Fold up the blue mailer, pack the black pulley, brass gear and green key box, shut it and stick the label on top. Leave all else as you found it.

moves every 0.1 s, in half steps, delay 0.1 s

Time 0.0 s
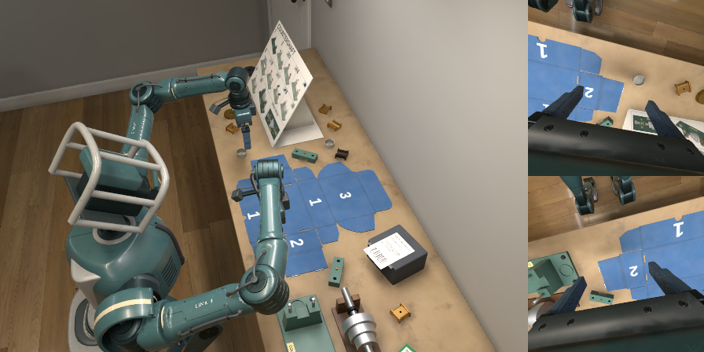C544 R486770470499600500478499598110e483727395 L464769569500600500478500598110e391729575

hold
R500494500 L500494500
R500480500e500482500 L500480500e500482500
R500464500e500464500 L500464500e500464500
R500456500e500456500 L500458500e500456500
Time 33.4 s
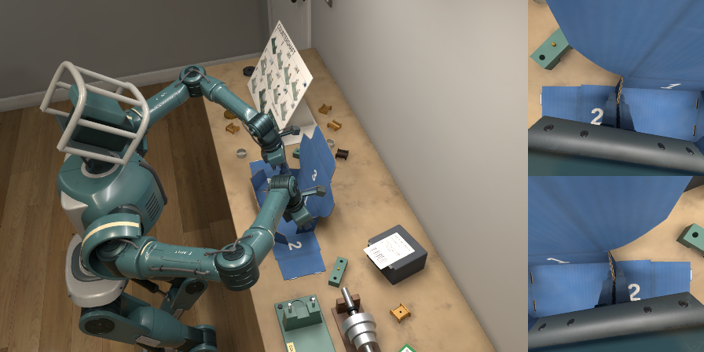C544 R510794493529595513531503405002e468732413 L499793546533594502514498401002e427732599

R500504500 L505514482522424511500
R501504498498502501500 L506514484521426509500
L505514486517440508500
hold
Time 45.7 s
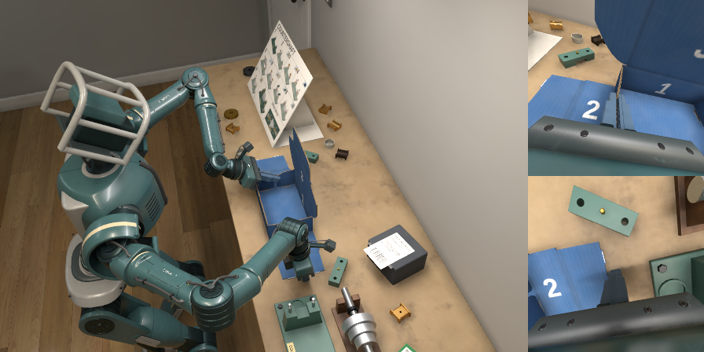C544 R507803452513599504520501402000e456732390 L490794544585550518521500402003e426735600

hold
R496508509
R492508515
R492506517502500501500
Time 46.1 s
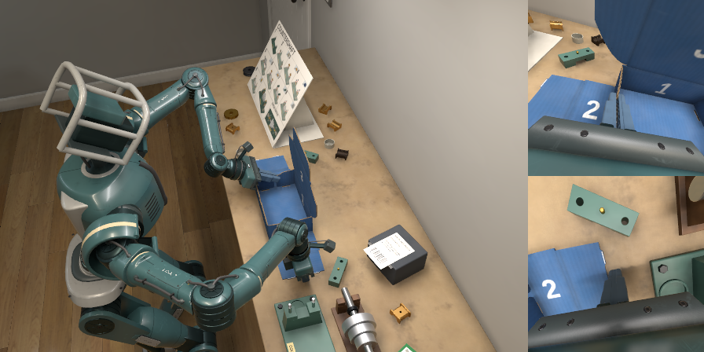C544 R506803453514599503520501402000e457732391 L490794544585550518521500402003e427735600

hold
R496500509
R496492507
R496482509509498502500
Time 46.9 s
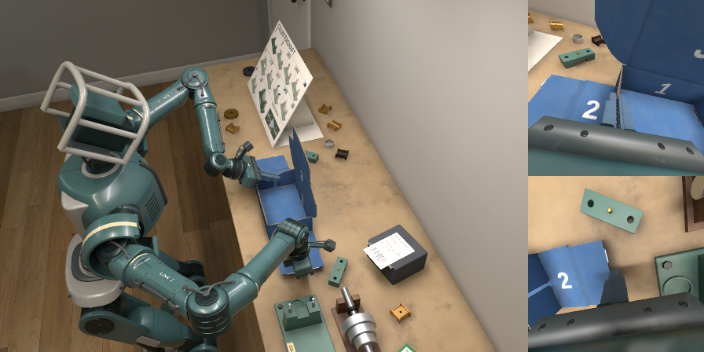C544 R505798455509597524519522404000e452735385 L490794545585550518521500402003e426735601

R496492522561498512500
R492502533546498508500
R490512546524500504500
R488520555498498499500e526490526
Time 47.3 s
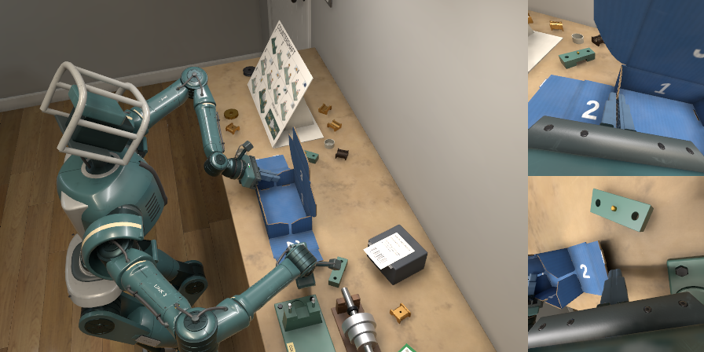C544 R505799460504585552516551416000e448741380 L490794545585550518520500402003e426735601

R492522548474498495500e538472541
R493518537456500491500
R494514531452500490500
R495508528461500492500
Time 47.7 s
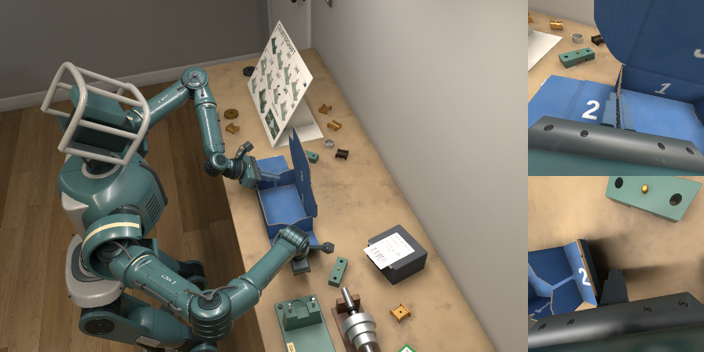C544 R503802467507594533519531407000e454737387 L490794544585550518521500402003e426735600

R495506528476500494500
R497506519489500497500
R499502511
R498494509504498501500
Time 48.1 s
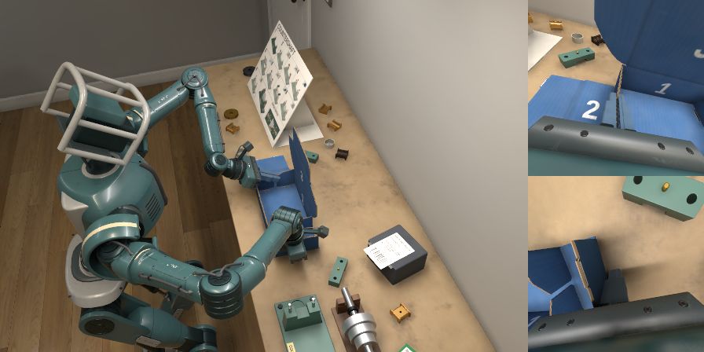C544 R502803471511598518519515403000e461732397 L490794544585550518521500402003e426735600

R496484509514498505500
R495474514527496515500
R495468520540494524500
R497466526551492528500
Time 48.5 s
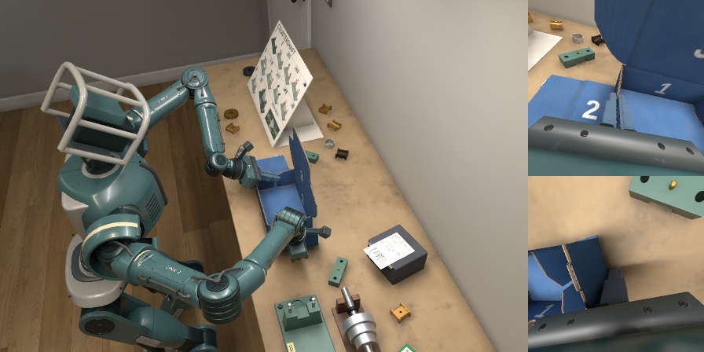C544 R502799473503595530519529406000e459733395 L490794544585550518521500402003e426735600

R498466532556494524500
R500468539553500513500
R501470549546508500500
R507476556533520485500
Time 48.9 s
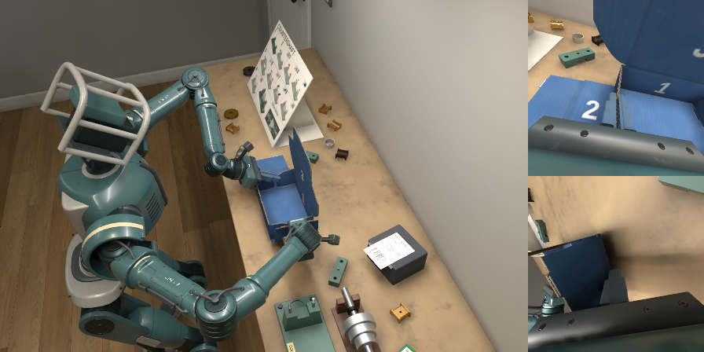C544 R501792480490577563515564425000e457741390 L490794544584550519521500402003e426735600

R512484553522528473500
R509490533511520480500
R504496514
hold
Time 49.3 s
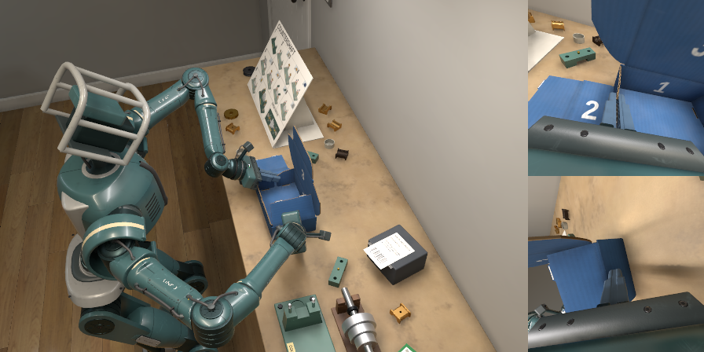C544 R503789488509567573514572432000e455742387 L490794544584550519522500402003e427735600

hold
R504500493507506494540
R510500483512512492540
R512502476516514491540
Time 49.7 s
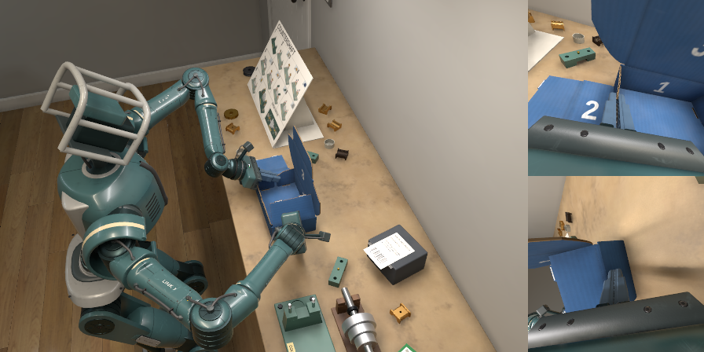C544 R503789487513565575513574434004e454743386 L490794544584550519522500402003e427735600

R513498480516514489538
R511486493522518488500e477504477
R510474508524522489500e483494484
R509474518518520489500e498478501
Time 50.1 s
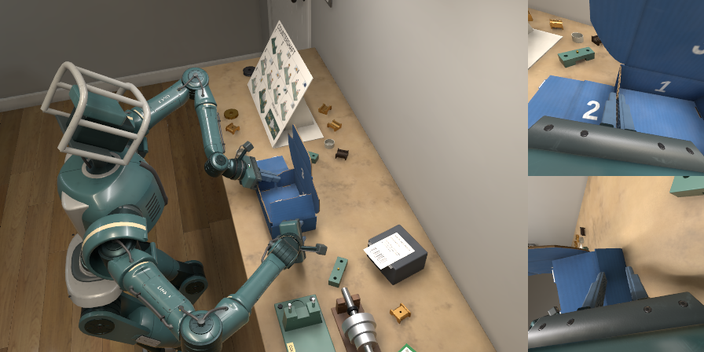C544 R506787484527553581512581443040e449745380 L490794544585550518521499402003e426735600

R505486528506516490500e511470509
R503492532500512492500
R500500531487510491500
R503510528474510488500
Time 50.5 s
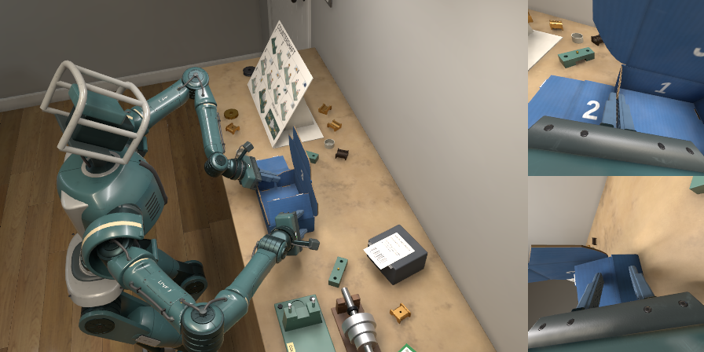C544 R507784490539547579511583445046e450740382 L490794544585550518521500402003e427735600

R507512527469510486500
R506522523465508487500
R503534520459504488500
R501536512450502491500e540470562
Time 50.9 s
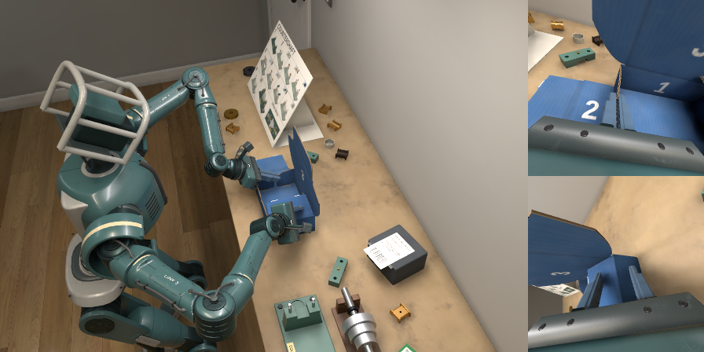C544 R507787495548559564516567427047e456739389 L490794544584550519522500402003e427735600

R502530506444502490500e538454571
R501520502439502490500
R500518500439500490500
R501516498441500489500
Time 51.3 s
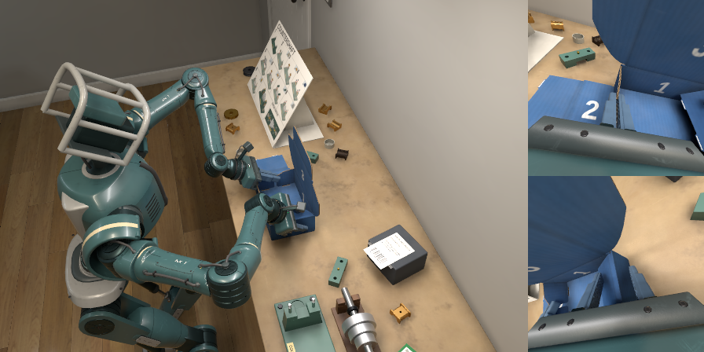C544 R507792497554576536519531407047e464732403 L490794544585550519522500402003e426735600

R501518496444502490500
R501512496461502494500
hold
hold
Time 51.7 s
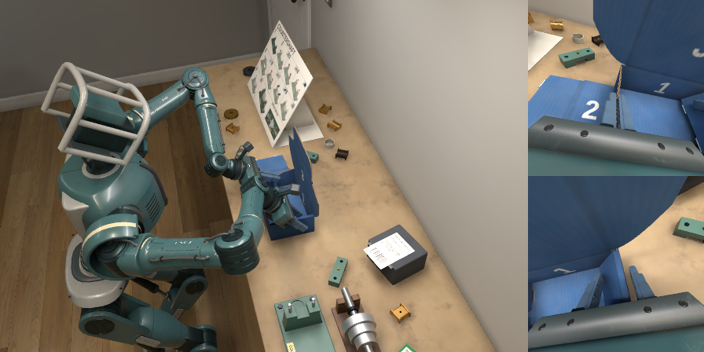C544 R507794497559580511520499402047e468726419 L490794544585550519521500402003e427735600

R501502498
R501502498498500501460
R503502495498500501460e500492500
R503500489500500500460
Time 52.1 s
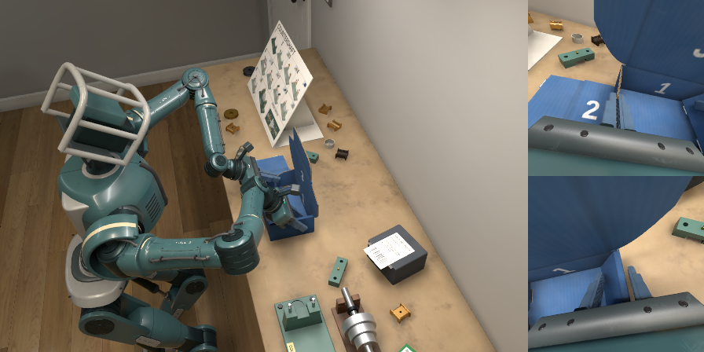C544 R507795496559580511520498402037e468726419 L490794544585550518521500402003e427735600

R505498486
R504502484
hold
hold
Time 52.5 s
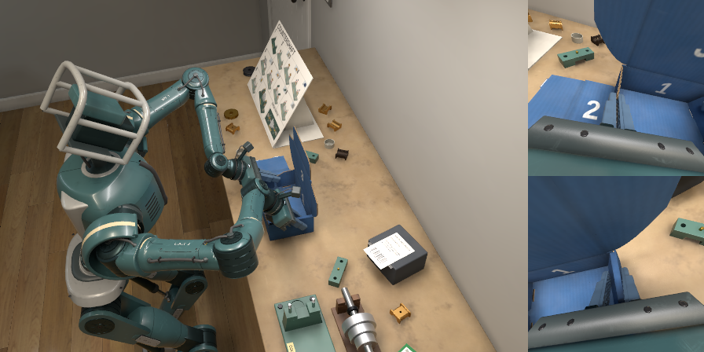C544 R507794495559580513521501402020e468725417 L490794544585550518521500402003e427735600

hold
hold
hold
R503506495
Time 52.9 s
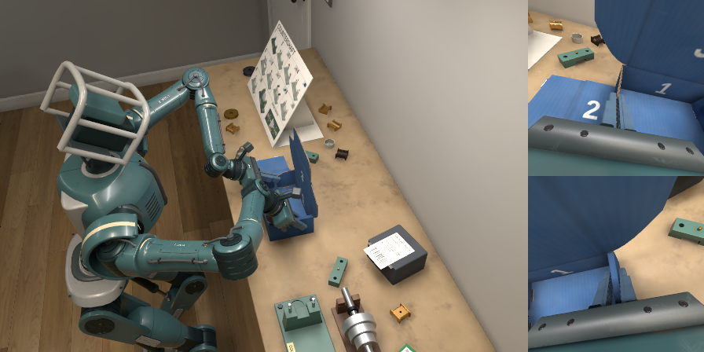C544 R508794494559580513520501402009e467725416 L490794544585550519521501402003e427735600

hold
hold
R502514499496500499497
R502524499
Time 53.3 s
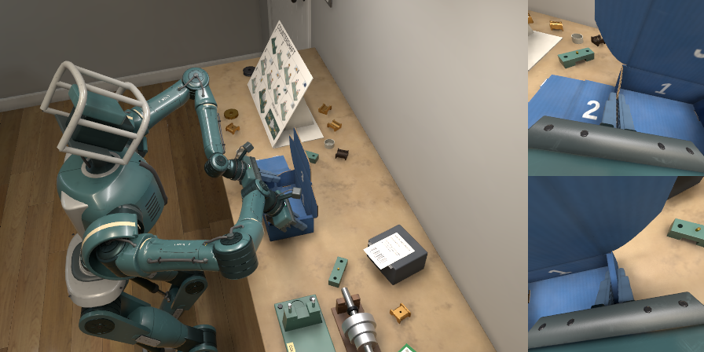C544 R508794494559580512520499402009e468725416 L490794544585550519521500402003e427735600

R502534499498502501500
R501542498498502501506
R501552498
R501554498498502501504
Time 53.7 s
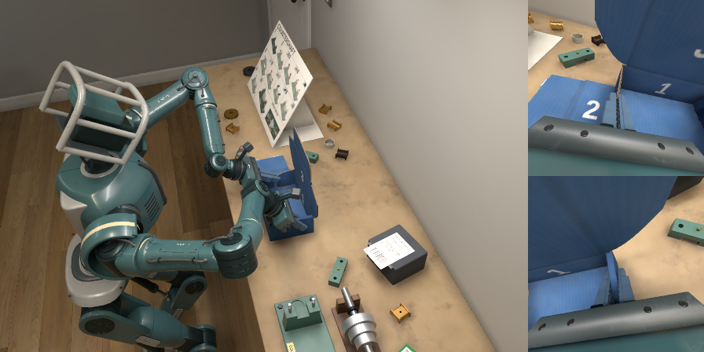C544 R508796494560579512521499402010e468727417 L490794544585550519521500402003e427735600

R501544498
hold
hold
R501540498498502499500
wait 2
R501540498498502499510
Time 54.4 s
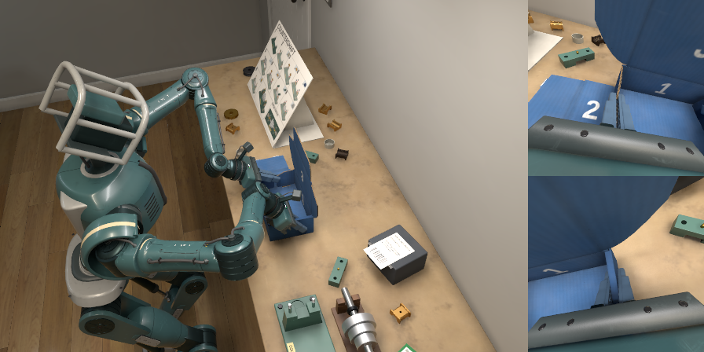C544 R508797494559580512521499402009e468727417 L490794544585550519521500402003e427735600

R501540498498502499505
hold
hold
hold
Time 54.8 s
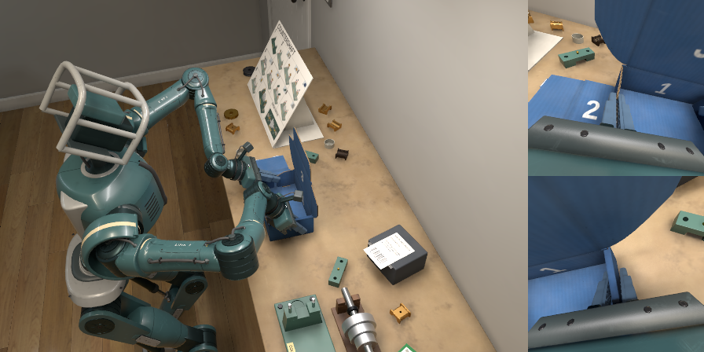C544 R507798494556582511521499402014e468727417 L490794544585550519521500402003e427735600

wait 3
R506524498
R506514498
R506500498
R506490500
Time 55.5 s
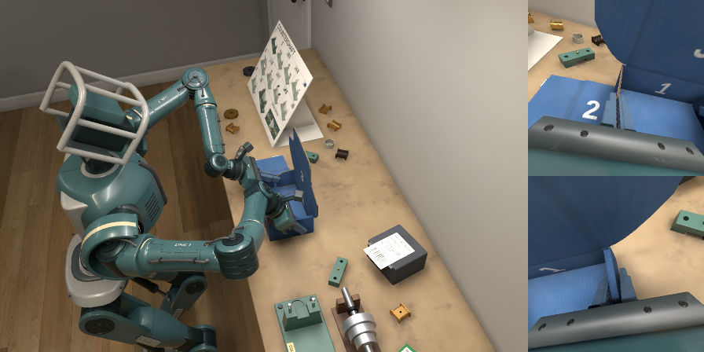C544 R507798494555583511521499402014e468727417 L490794544585550519521500402003e427735600

R504486501e498490499
Re498492501
R502496501
hold
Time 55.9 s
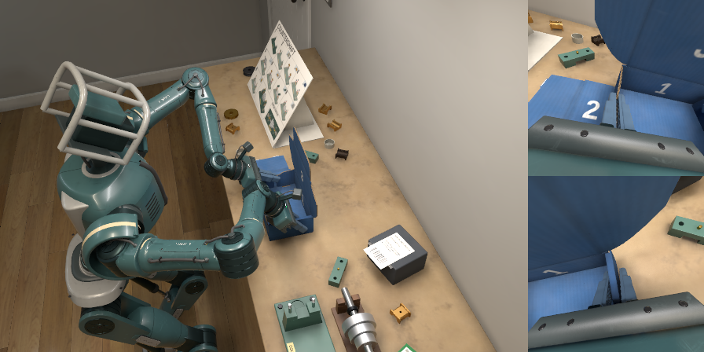C544 R508796494558580510520498402014e468726417 L490794544585550518521500402003e426735600

hold
hold
R500500500500500500486 L500502500500500500540
L500502500500500500540
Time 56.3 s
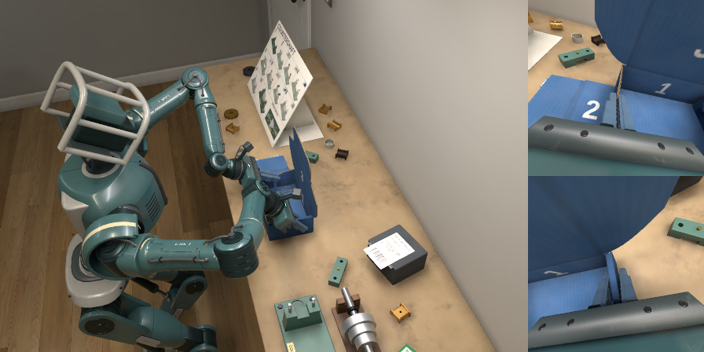C544 R508796494559580510520498402014e468726417 L490794544585550518521500402003e426735600

R500500500 L500502500500500500540
L502500499498500501534
hold
L500500500500500500500
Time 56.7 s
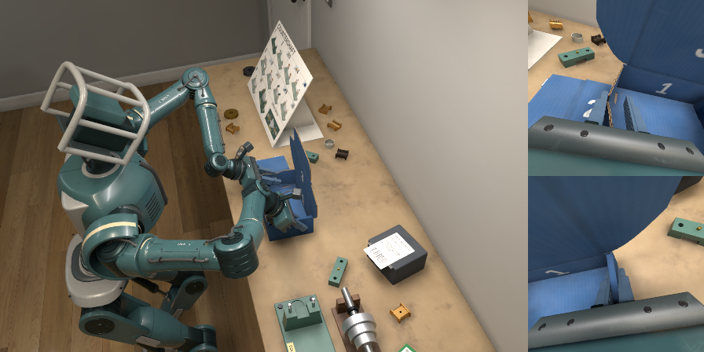C544 R508796494559580511520499402009e468726417 L490794544585550518521500402034e426735600

hold
hold
R500502500 L498494501
R500506500 L492462500501502502500
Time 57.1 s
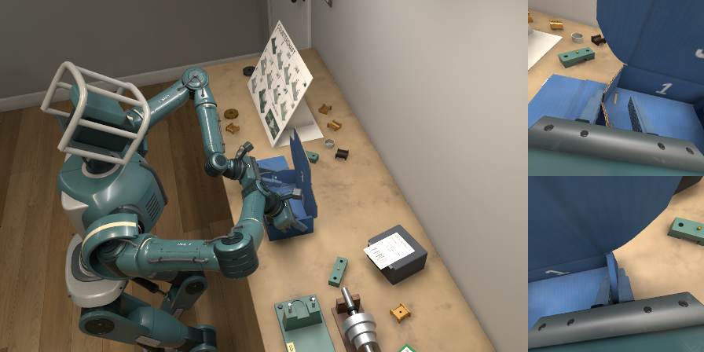C544 R508796494559580511520499402009e468726417 L490794544585550518521500402045e426735600

R500510500 L484430502504508507500e470444519
R500516500 L482438511511526526500
R500520500 L483470523518544545500
L488488530520552552500
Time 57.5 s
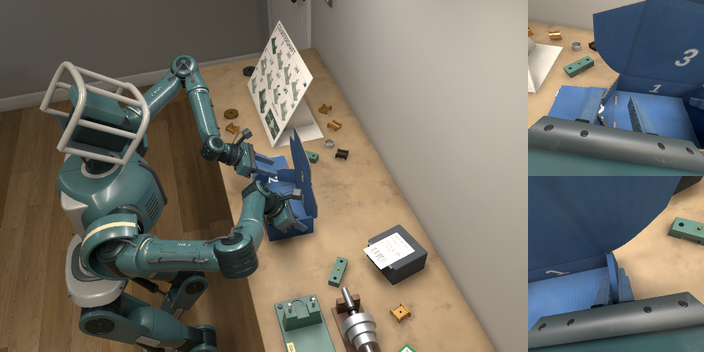C544 R508796494559580511520499402009e468726417 L487783546579560511508507401045e420726604

L488494530519554553500
L487498528520554551500
L488502530519556547500
L488506530521560546500
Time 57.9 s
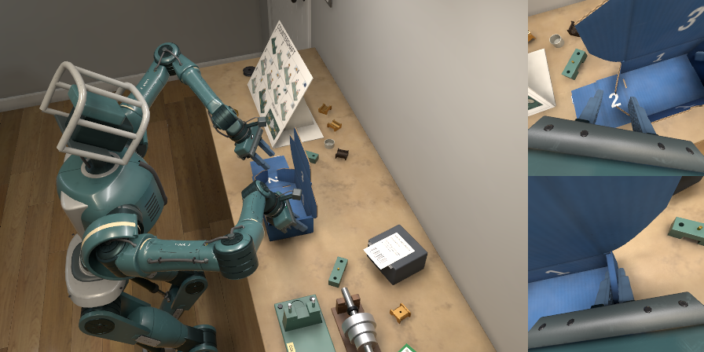C544 R508796494559580511520499402009e468726417 L484781552553585495466516407045e408717610

L492512531520566542500
L494520531519576540500
L498532532518586535500
L503540528514588527500
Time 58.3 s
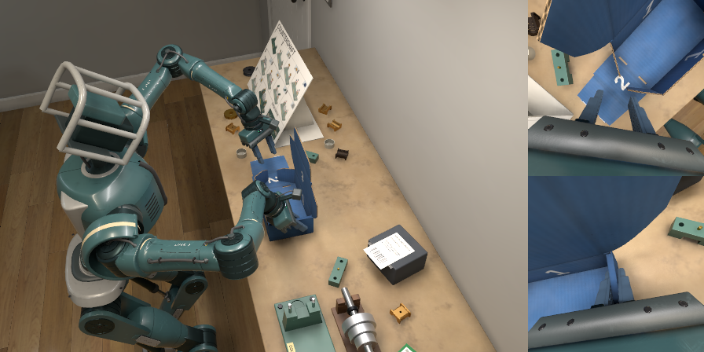C544 R508796494559580511520499402009e468726417 L482784559521597489422509438045e410718609

L508552508509570518500
L512564482503544512500e543524474
L514558453495522505500
L515542434489508499500
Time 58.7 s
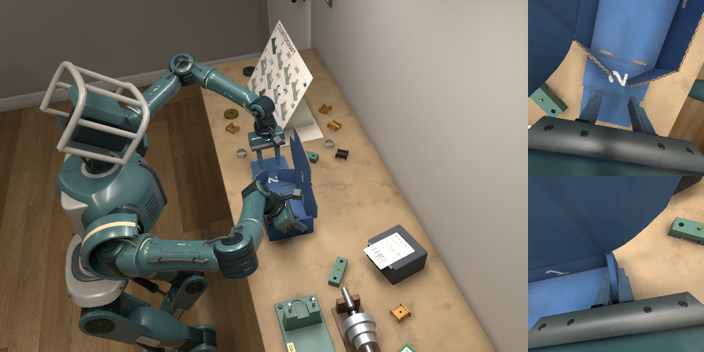C544 R508796494559580511520499402009e468726417 L484796557502599487402499479045e421726603

L517526425482502495500
L518516421474500495500
L519512416471498493500
L519508416472500495500
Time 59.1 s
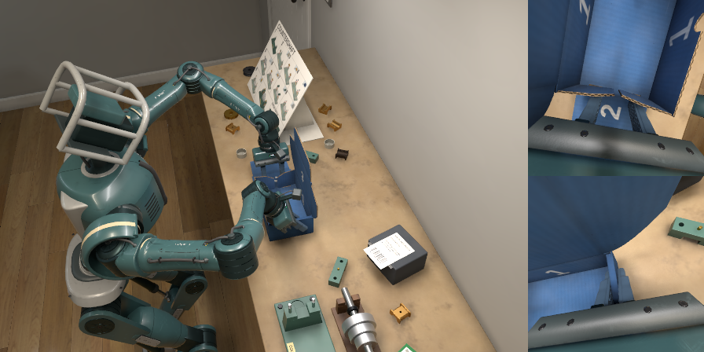C544 R508796494559580511520499402009e468726417 L487800543505596473402500479046e425730601

L513504442482500496500
L508502475491500498500
hold
hold
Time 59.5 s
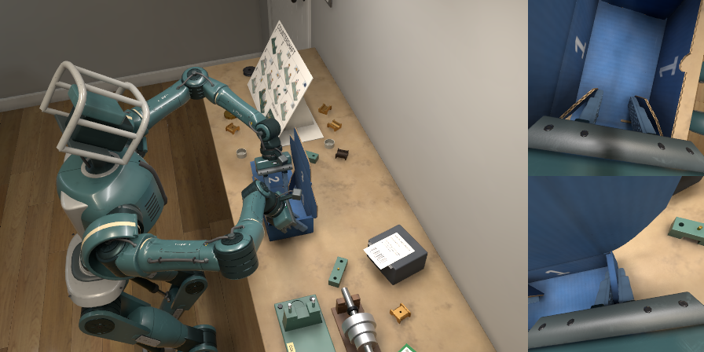C544 R508796494559580511520499402009e468726417 L489801533508593463402500479045e428734599

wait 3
L502502501
hold
hold
L503502497500500500539
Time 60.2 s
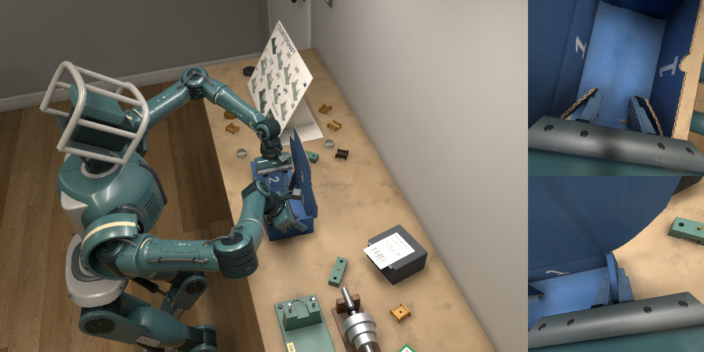C544 R508796494559580511520499402009e468726417 L489801533508593463402500479045e428734599

L505502495
L503502495
hold
hold
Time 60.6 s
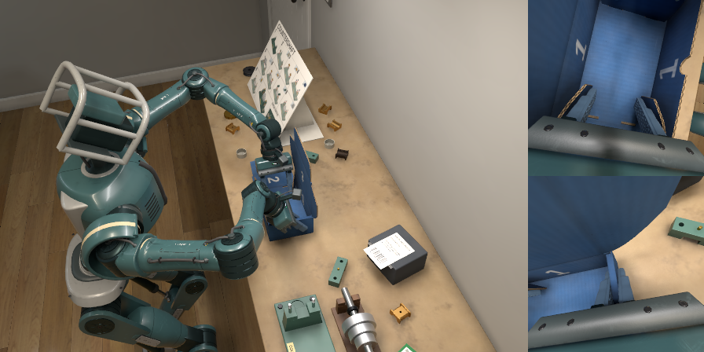C544 R508796494559580511520499402009e468726417 L489801532508593463402500479072e428734598

hold
hold
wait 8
L501490504500500500490
L502474506500500500490e494480502
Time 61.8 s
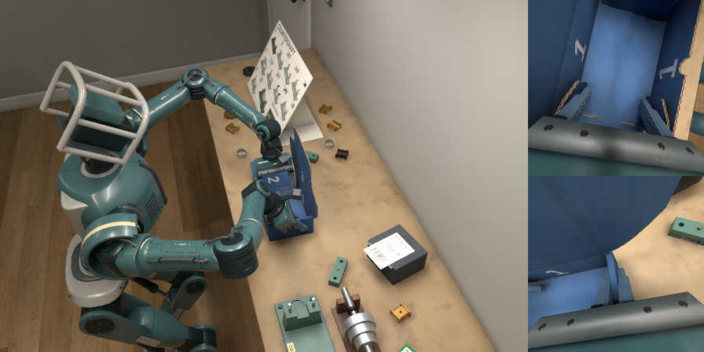C544 R508796494559580511520499402009e468726417 L489801532508593463402500479084e428734598

L499454513502500501460
L499440519504500501460
L496430532506496500460
L492426548508488498460
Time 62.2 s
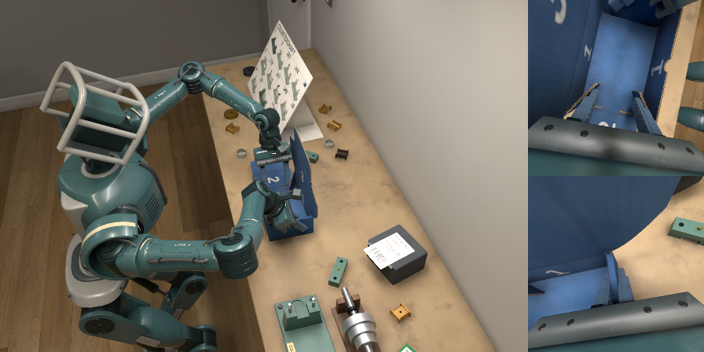C544 R508796494559580511520499402009e468726417 L489790535508593465402501479055e426729599

L487446576511476495460
L483470604516462491460
L481492615516450491500e428476547
L482500610513440494500e432480539
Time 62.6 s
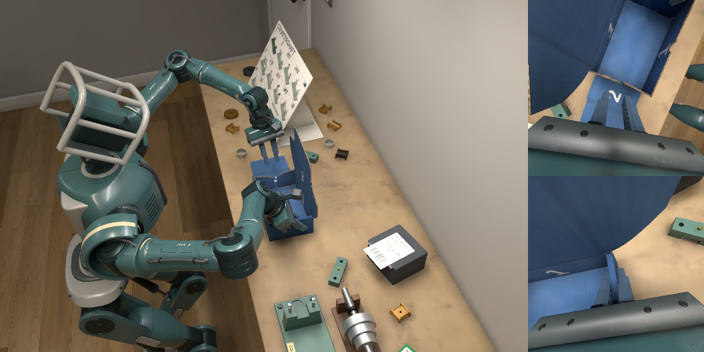C544 R508796494559580511520499402009e468726417 L485780553519596477409508459019e416722606

L486512595507430502500e452490528
L489524582502420508500e469496517
L491534565497412511500e486498508
L492540554492406515500e498500501
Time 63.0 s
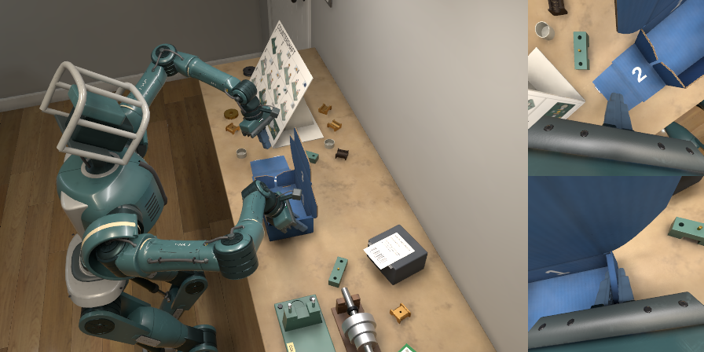C544 R508796494559580511520499402009e468726417 L482783572525597493442509419000e405719613

L495542549490404515500
L494546545490408515500
L495550535491428513500
L498554523494450508500e510530506
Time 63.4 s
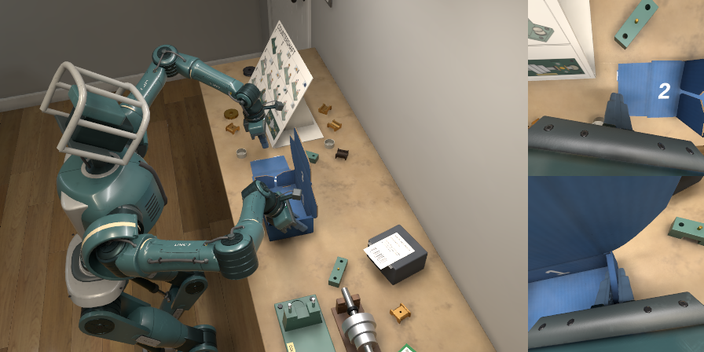C544 R508796494559580511520499402009e468726417 L480792582517599501505500400000e405720613

L501560510497474503500e512536505
L501562504
L502538499500500500500
L502514499
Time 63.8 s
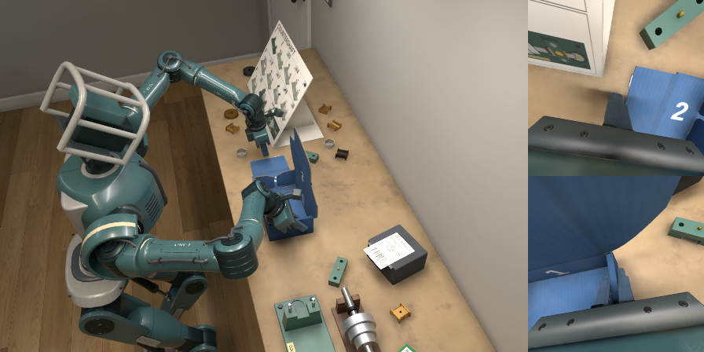C544 R508796494559580511520499402009e468726417 L479804584514599501521498402000e407726614

hold
hold
L507508488
L511508478
L513508478498502501500
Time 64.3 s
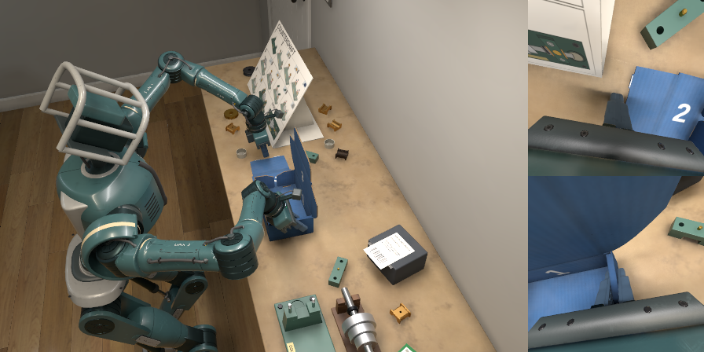C544 R508796494559580511520499402009e468726417 L479803583514599502521499402000e407727613

L508506485
L506500492
L505492495498502499500
L504482493493502498500
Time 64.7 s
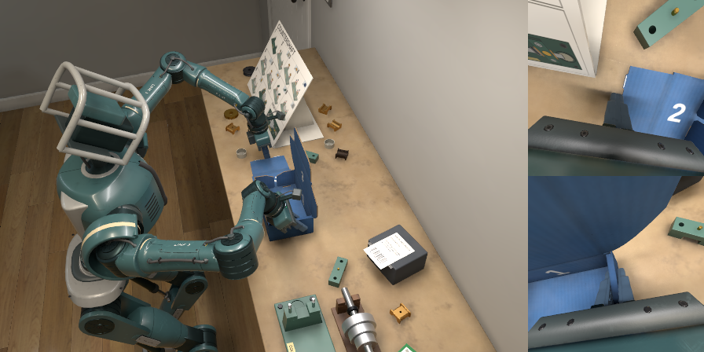C544 R508796494559580511520499402009e468726417 L480803581513599502521499402000e409726612

L504474493484502496500
L506478490467502492500
L505482488450500491500
L505488486439500488500
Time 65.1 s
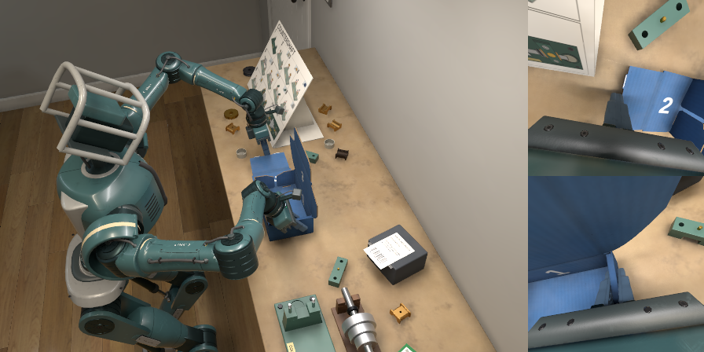C544 R508796494559580511520499402009e468726417 L481799581517598486520483403000e405728615

L507490479439502488500
L510502468454502490500
L512512453476500494500
L511522449504500501500e529488486
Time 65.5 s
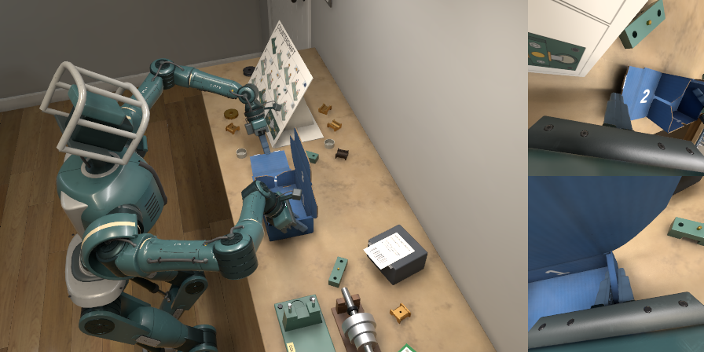C544 R508796493559580511520499402009e468726417 L481798577524585453518449416000e397737620

L510524454528502505500e545468475
L506526455542502509500e560456463
L507534450547502512500
L510526462541500507500
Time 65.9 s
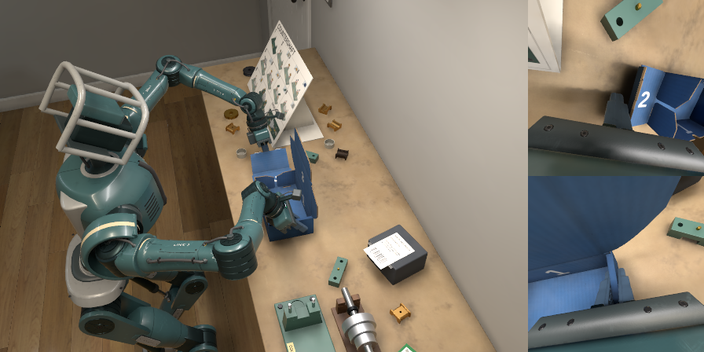C544 R508796493560580511520499402009e468726417 L483802568519594471519468407000e405732616

L509506471526500503500
L505506482513500503500
L503504489502500499500
R499520502 L504494491493500498500
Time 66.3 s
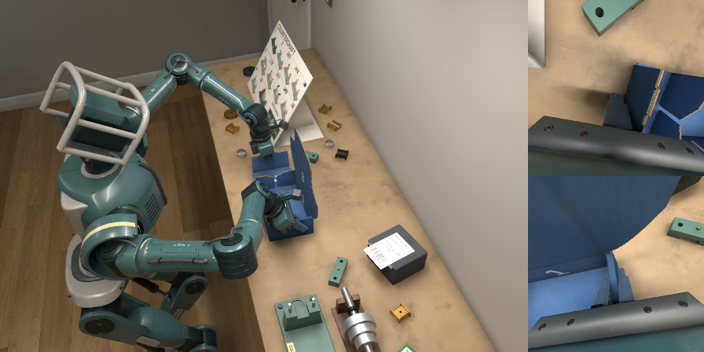C544 R508796493560580511520499402009e468726417 L484803565517598489520485403000e415726609

L502484491485502500500
L503474489470504504500
L505468482455506508500
L508466477442508507500
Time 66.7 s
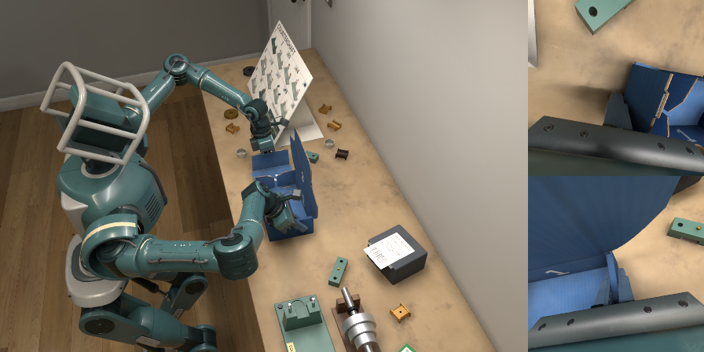C544 R508796493560580511520499402009e468726417 L484800563515595474519471406000e412728610

L511466472438506502500
L517466464444500492500
L523468456455494481500
L529474455474482472500
